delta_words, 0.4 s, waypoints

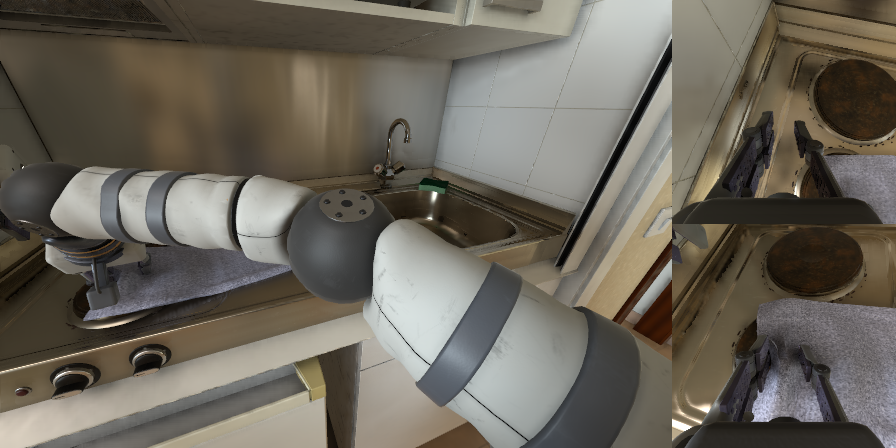R -358 255 328, -43 75 50, 83 10 55, 38. L -516 183 367, -33 82 47, 82 1 57, 26. Camera 1197, 0 45 89, 100 0 0

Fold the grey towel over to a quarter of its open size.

R right 11 down 6 away 8 tipnear 2 tipright 2 close 17 L away 1
